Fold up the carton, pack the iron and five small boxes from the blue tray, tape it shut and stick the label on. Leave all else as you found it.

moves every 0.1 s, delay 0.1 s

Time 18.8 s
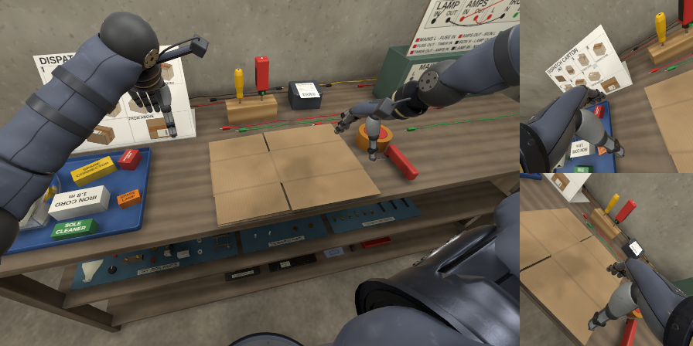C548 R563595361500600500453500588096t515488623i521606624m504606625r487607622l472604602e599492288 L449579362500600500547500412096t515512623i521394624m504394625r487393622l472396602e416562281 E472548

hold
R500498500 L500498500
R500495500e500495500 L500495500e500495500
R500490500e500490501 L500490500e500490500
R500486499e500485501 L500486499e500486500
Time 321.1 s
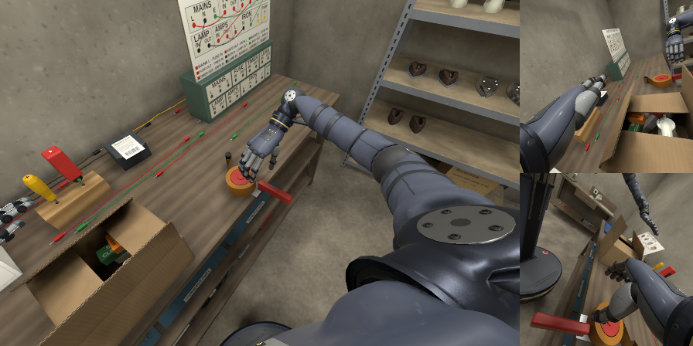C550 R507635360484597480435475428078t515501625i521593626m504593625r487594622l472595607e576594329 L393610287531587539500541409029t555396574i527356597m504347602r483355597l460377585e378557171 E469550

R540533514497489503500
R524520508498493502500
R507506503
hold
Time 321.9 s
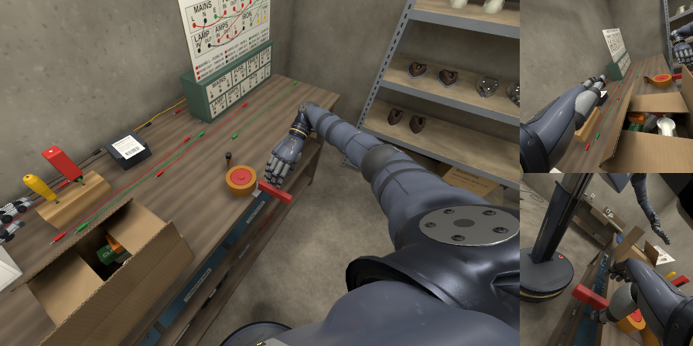C550 R523648365482594472448467421078t515501625i521593626m504593625r487594622l472595607e571594331 L393610287531587539500541409029t555396574i527356597m504347602r483355597l460377585e378557171 E469550

hold
hold
hold
R497516495
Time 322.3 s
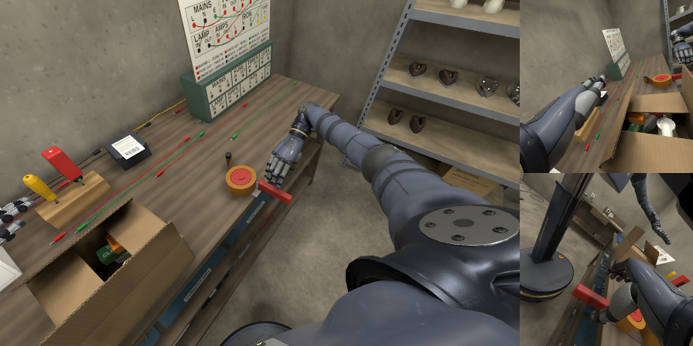C550 R523648365482594473448467421078t515501625i521593626m504593625r487594622l472595607e571594331 L393610287531587539500541409029t555396574i527356597m504347602r483355597l460377585e378557171 E469550

R494531491
R493533490
R494529492
R495526492e493506498
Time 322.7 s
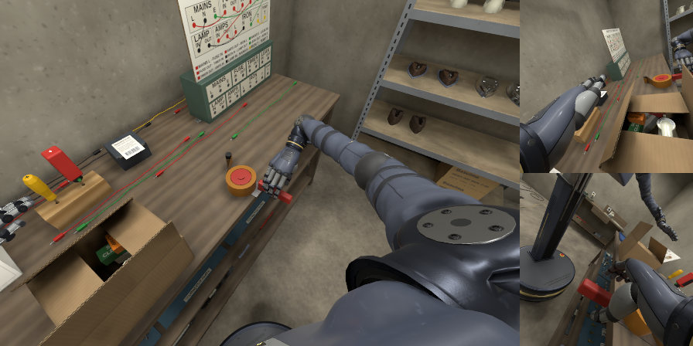C550 R521660361482594472448467421078t515501625i521593626m504593625r487594622l472595607e568598329 L393610287531587539500541409029t555396574i527356597m504347602r483355597l460377585e378557171 E469550

R496523493e493505498
R496522494501500500500e490506498
R496522494
R496522494
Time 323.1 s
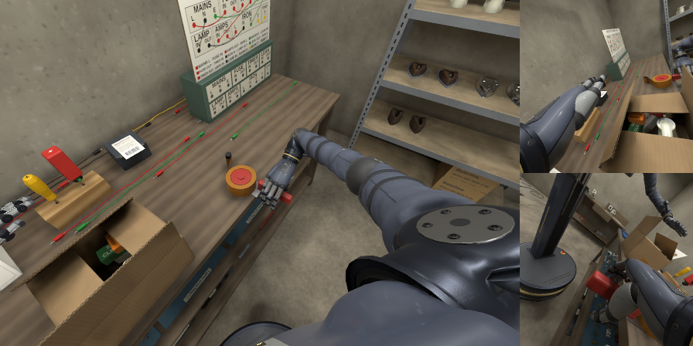C550 R519670358482595473448468421078t515501625i521593626m504593625r487594622l472595607e564601328 L393610287531587539500541409029t555396574i527356597m504347602r483355597l460377585e378557171 E469550

R496521494
R497512496
R499503499
R501500500
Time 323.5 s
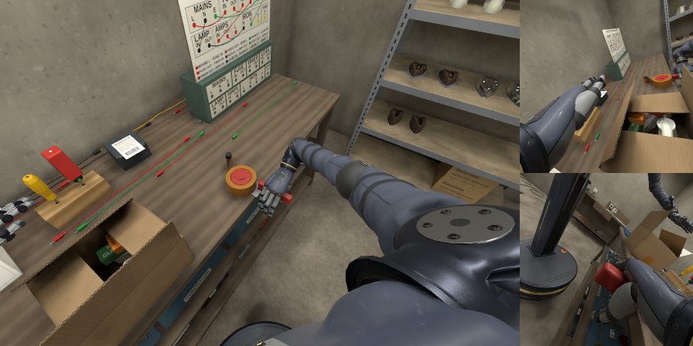C550 R518677356482595473448468421078t515501625i521593626m504593625r487594622l472595607e559603327 L393610287531587539500541409029t555396574i527356597m504347602r483355597l460377585e378557171 E469550

hold
Rt500502500i500493500m500493500r500493500l500493502
Ri500482500m500486500r500483500l497490503
Ri502490502m498492503r497487502l497483504
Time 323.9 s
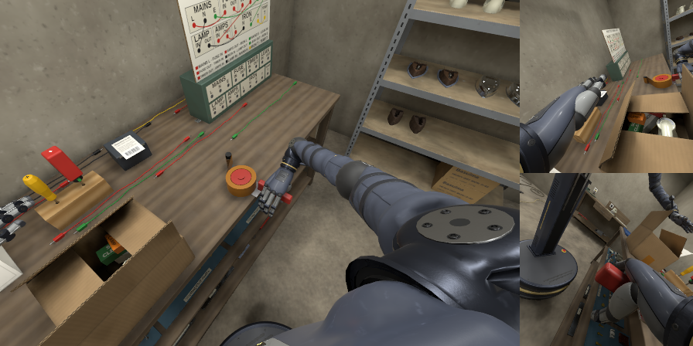C550 R518677356482595473448468421073t515501625i521589626m504589625r487590622l472591608e558603327 L393610287531587539500541409029t555396574i527356597m504347602r483355597l460377585e378557171 E469550

Ri502482499m500483497r498483498l498483503
Ri501482497m501483496r500483497l499483501
Ri500482497m501483495r501483496l502484500
Ri499483495m501484493r502484494l504485498
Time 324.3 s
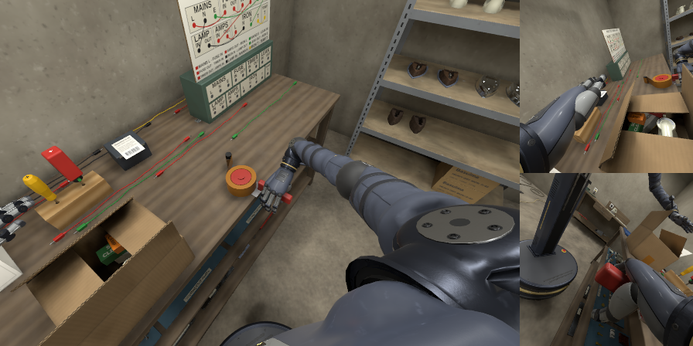C550 R518677356482595473448468421050t515503625i523566624m504569623r486568620l469570611e558603327 L393610287531587539500541409029t555396574i527356597m504347602r483355597l460377585e378557171 E469550

Ri498484494m500485493r502485493l505486497
Ri498484493m500485492r502485492l506486496
Ri498485492m500487491r502486491l505487495
Ri498486491m501487490r502487490l505487494
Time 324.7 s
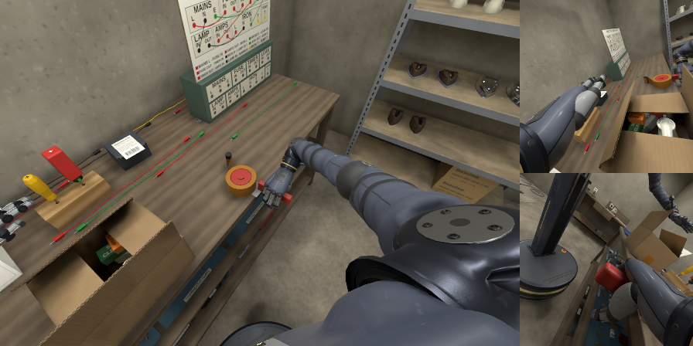C550 R518677356482595473448468421029t515503625i521544616m505548613r489546610l476550607e559603327 L393610287531587539500541409029t555396574i527356597m504347602r483355597l460377585e378557171 E469550

Ri499489491m500488489r502488490l505488493
R500500500i499493493m500489488r501489489l505489492
Ri500496494m500491488r501490488l504489491
Ri500498495m500492487r501491488l504490490
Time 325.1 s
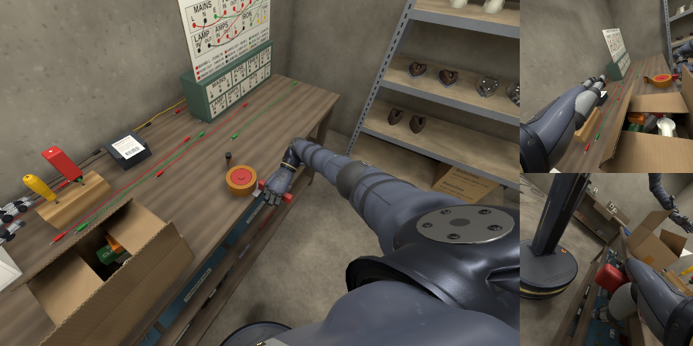C550 R518677356482595473448468421017t515503625i519533607m505535600r490533598l480537599e559603327 L393610287531587539500541409029t555396574i527356597m504347602r483355597l460377585e378557171 E469550

Ri500498495m500493487r501493487l503490490
Ri499498495m500496490r501495488l504491489
Ri499499495m501499492r501497491l505494490
Rt498501499i500499495m501501494r500499493l506497492
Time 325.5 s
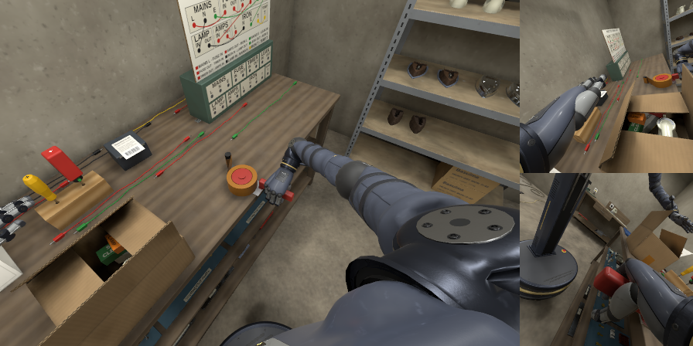C550 R518678356482595473448468421012t515502625i519530600m505527585r492525583l482525588e558603327 L393610287531587539500541409029t555396574i527356597m504347602r483355597l460377585e378557171 E469550

Rt494504499i500499495m500501495r500501494
Rt494506499i500499495m500502495r499501495
Rt497505499i500500495m500502495r499502495
Rt502503499i500500495m500502495r499502495l505500496
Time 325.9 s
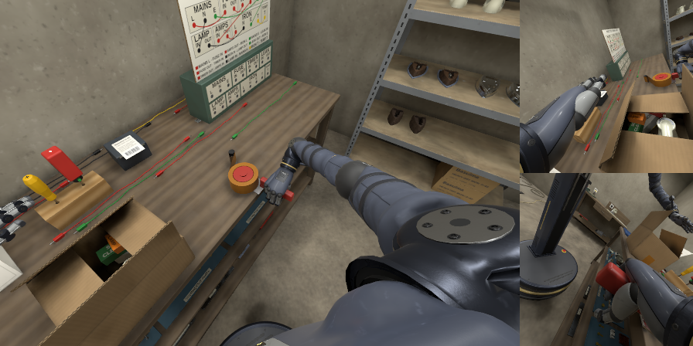C550 R518678356482595473448468421008t510507623i519529594m506529578r492525576l484523583e558603327 L393610287531587539500541409029t555396574i527356597m504347602r483355597l460377585e378557171 E469550

Rt500503499i500500495m500502495r499502495l505499495
Ri500500495m500503496r499502495l506499494
Rt498501500i500500495m500503496r499502495l506499494
Ri500501495m499503495r499502495l506499493
Ri500501495r498501494l507499493
Ri500501495l507500493
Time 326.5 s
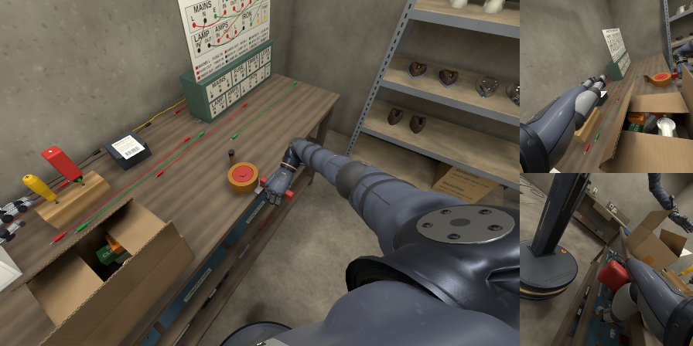C550 R518678356483595473448468421006t509510623i519530584m505532574r492527572l485522579e558603327 L393610287531587539500541409029t555396574i527356597m504347602r483355597l460377585e378557171 E469550

hold
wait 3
R499499501
hold
R500499500
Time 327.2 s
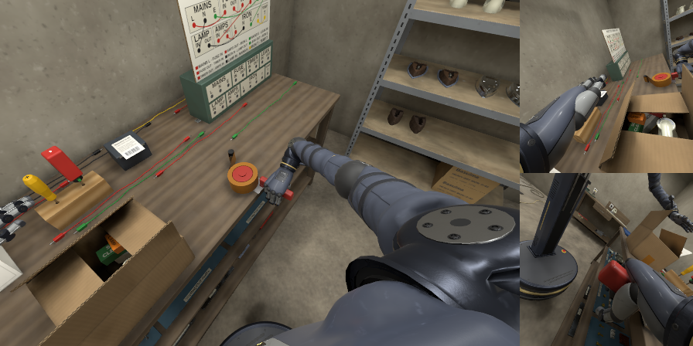C550 R518678356483595473448467421007t509510623i519531580m505532574r492527571l485522578e558603327 L393610287531587539500541409029t555396574i527356597m504347602r483355597l460377585e378557171 E469550

hold
hold
Rt496510501i500502496
Rt499527500
Rt501533497i501502496
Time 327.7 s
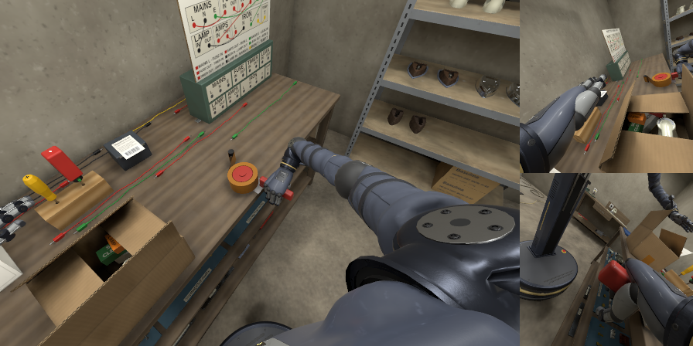C550 R518677356483595472448467421005t508512623i519531579m505532574r492527571l485522578e558603327 L393610287531587539500541409029t555396574i527356597m504347602r483355597l460377585e378557171 E469550

Rt506537491i501502496
Rt508538484i501502496
Rt506537478i500502496
Rt505534475i500502496
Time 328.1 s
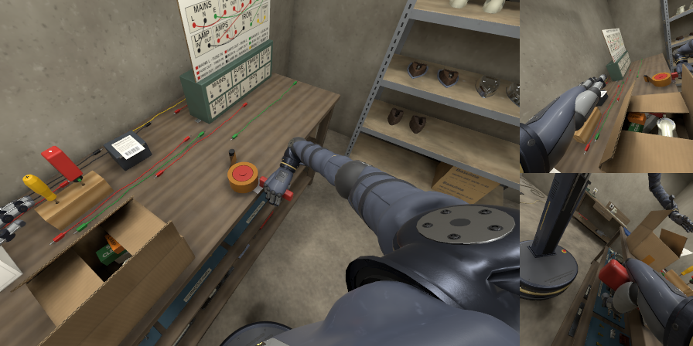C550 R518678356483595473448468421000t510541619i520534574m505533574r491528572l485522578e558603327 L393610287531587539500541409029t555396574i527356597m504347602r483355597l460377585e378557171 E469550

Rt507530473
Rt507526474i500502496
Rt506525477
hold
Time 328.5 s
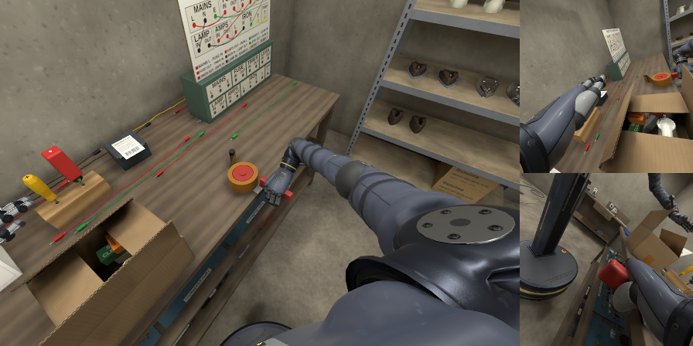C550 R518678356483595473448468421000t512556603i520535574m505535573r492528572l485523578e558603327 L393610287531587539500541409029t555396574i527356597m504347602r483355597l460377585e378557171 E469550

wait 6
R500487500
R500476500
R501472500
R501471500
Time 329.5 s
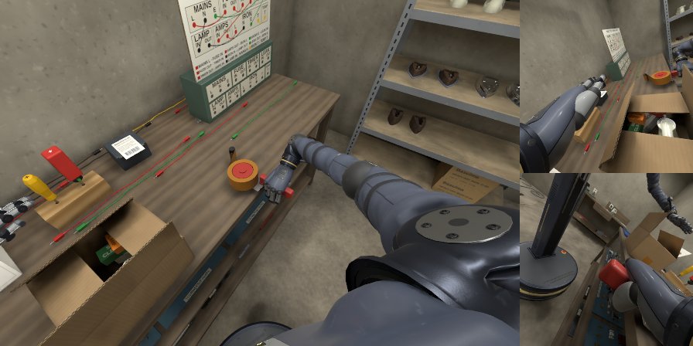C551 R518671356484595472448468421000t512556603i520535574m505535573r492528572l485523578e565602326 L393610287531587539500541409029t555396574i527356597m504347602r483355597l460377585e378557171 E469550

R500471500
R500474500
R500484500
hold
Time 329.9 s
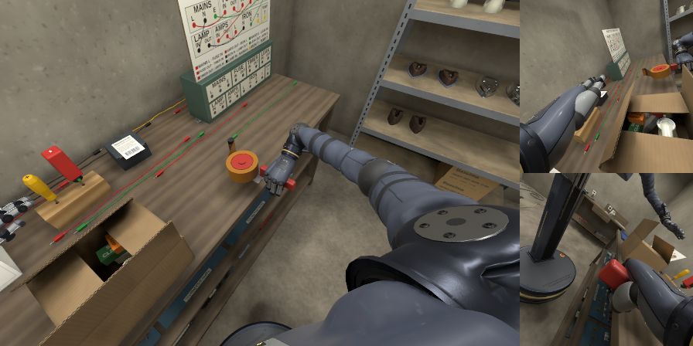C550 R518660356484595472448468421000t512556603i520535574m505535573r492528572l485523578e571600326 L393610287531587539500541409029t555396574i527356597m504347602r483355597l460377585e378557171 E469550

hold
hold
hold
R500498500502500502500
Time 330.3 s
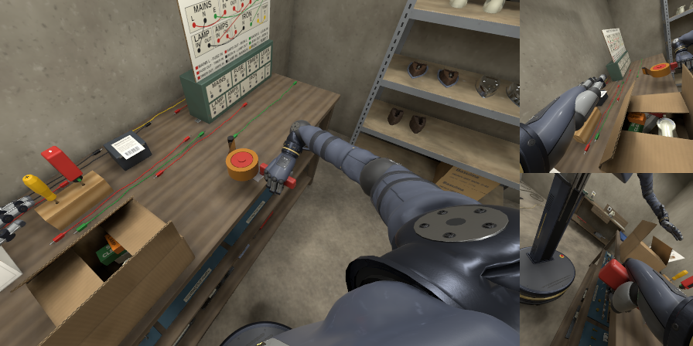C551 R518660356484595472448468421000t512556603i520535574m505535573r492528572l485523578e571600326 L393610287531587539500541409029t555396574i527356597m504347602r483355597l460377585e378557171 E469550

R500485500
R500463500e518489502
R500448501e521483504
R500444500e518483504
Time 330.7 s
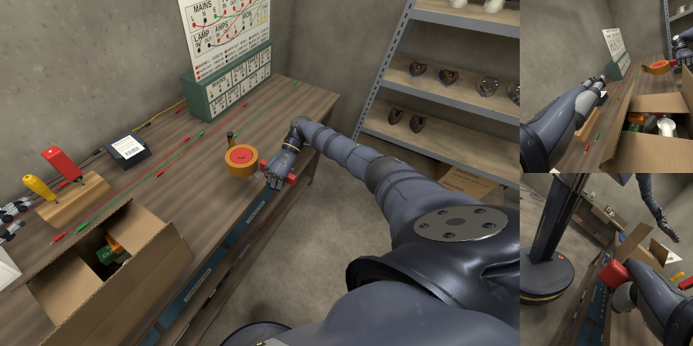C551 R518649356483595473448468421000t512556603i520535574m505535573r492528572l485523578e577596327 L393610287531587539500541409029t555396574i527356597m504347602r483355597l460377585e378557171 E469550

R500444499501500502500e515484504
R500444500e512484505
R500444500e511479507
R500445500e510475508
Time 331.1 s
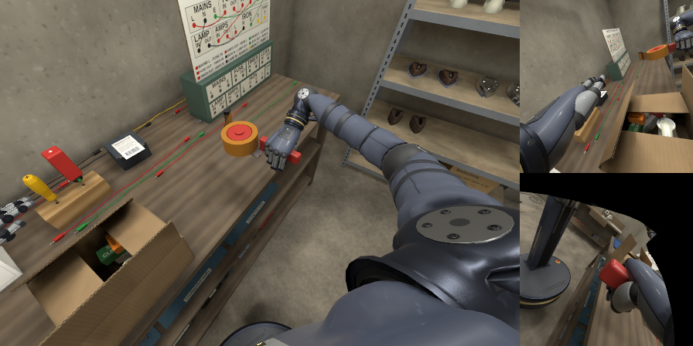C550 R518628356483595473448468421000t512556603i520535574m505535573r492528572l485523578e581591328 L393610287531587539500541409029t555396574i527356597m504347602r483355597l460377585e378557171 E469550

R500445500e507476508
R500444500e505474509
R500457500e504480506
R500480499e503491502
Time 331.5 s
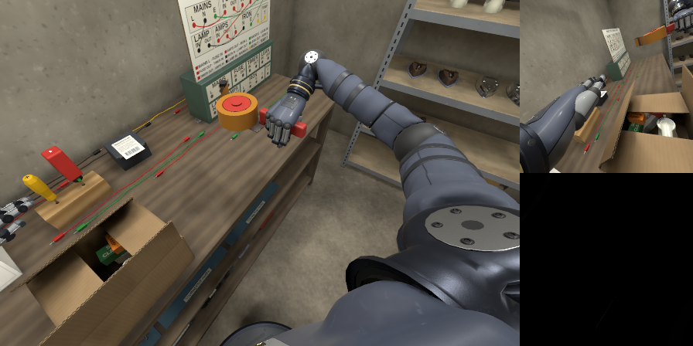C550 R518601356483595473448468421000t512556603i520535574m505535573r492528572l485523578e585577333 L393610287531587539500541409029t555396574i527356597m504347602r483355597l460377585e378557171 E469550

Re502497500
hold
hold
R500498500501500502500
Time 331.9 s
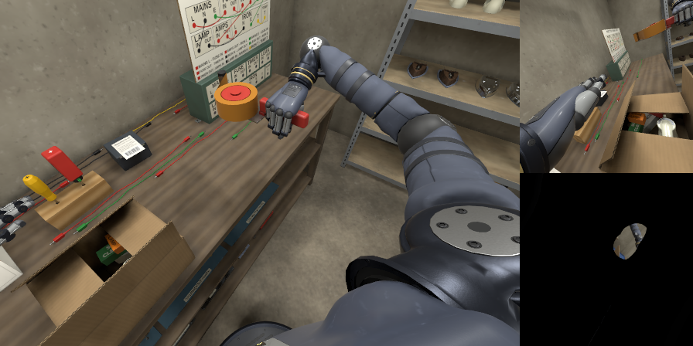C550 R518599356483595473448468421000t512556603i520535574m505535573r492528572l485523578e585577333 L393610287531587539500541409029t555396574i527356597m504347602r483355597l460377585e378557171 E469550

L500499499
R500494500e501495500 L500495500e500496500
R500487500e501488500 L500488500e500490500
R501484499e501485500 L500486499e500486500
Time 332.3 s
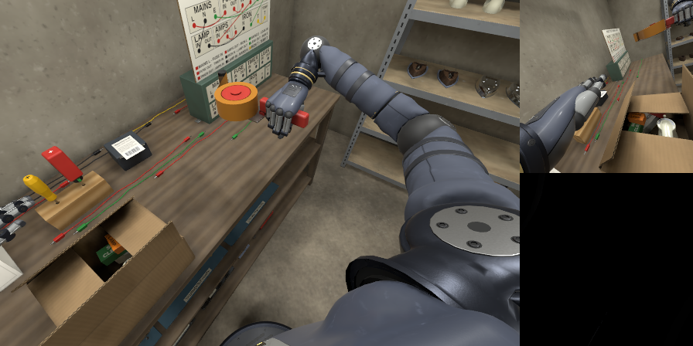C551 R518599356483595472448467421000t512556603i520535574m505535573r492528572l485523578e585577333 L393610287531587539500541409029t555396574i527356597m504347602r483355597l460377585e378557171 E469550

R501488499e502489499 L500489499e500488500
R500494499e501495500
R500498500e501499500 L500499500
Re501500500
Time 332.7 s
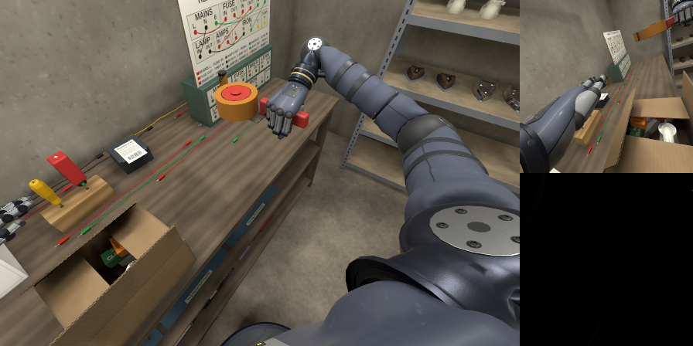C550 R518599356483595473448467421000t512556603i520535574m505535573r492528572l485523578e585577333 L393610288531587539500541409029t555396574i527356597m504347602r483355597l460377585e378557171 E469550

hold
hold
B500500498
B500500487
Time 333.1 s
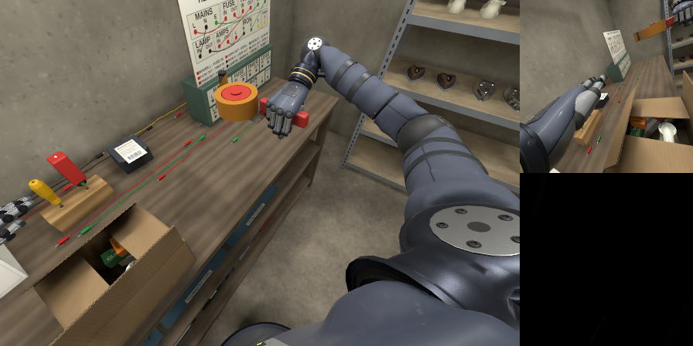C550 R518599356483595472448467421000t512556603i520535574m505535573r492528572l485523578e585577333 L393610288531587539500541409029t555396574i527356597m504347602r483355597l460377585e378557171 E469550

B500500469
R502499500 L502500501 B500500452
B500500443
B500500440
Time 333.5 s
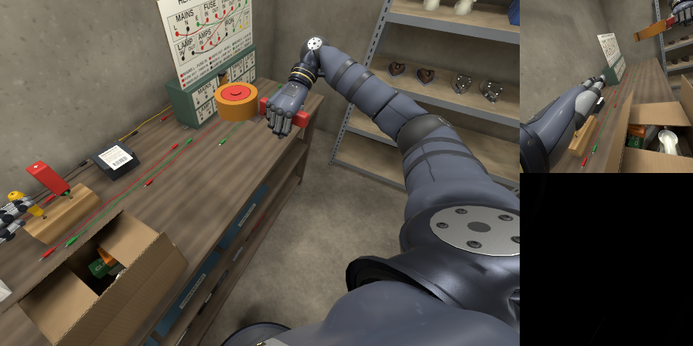C550 R518599356483595473448468421000t512556603i520535574m505535573r492528572l485523578e588577331 L393611288531587539500541409029t555396574i527356597m504347602r483355597l460377585e377558174 E469550

R502498500 B500500445
B500500456
R498497498 B501500473
B500500491
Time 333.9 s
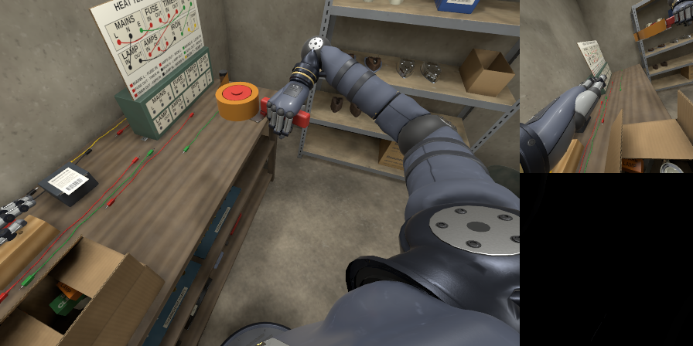C551 R518599356482595473448467421000t512556603i520535574m505535573r492528572l485523578e585577332 L393610288531587539499541409029t555396574i527356597m504347602r483355597l460377585e377558171 E469550

R497498499 L498500498 B493500502
B484500506
B474500510
B464499514
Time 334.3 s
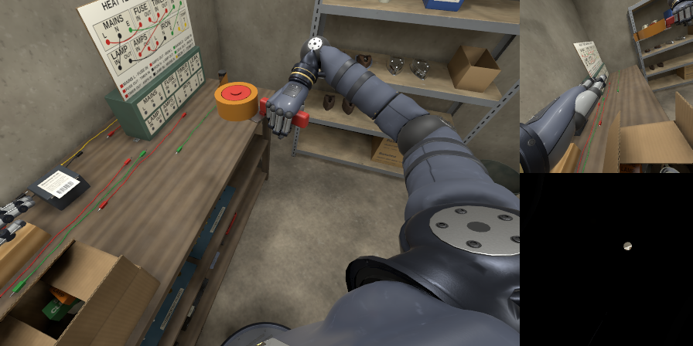C551 R518599356483594472448467421000t512556603i520535574m505535573r492528572l485523578e586577331 L393611287531587538500540409029t555396574i527356597m504347602r483355597l460377585e379557170 E469550

R503497497502500502500 B455499517
B448499516
R500498498 B442499517
L501499499 B438499519
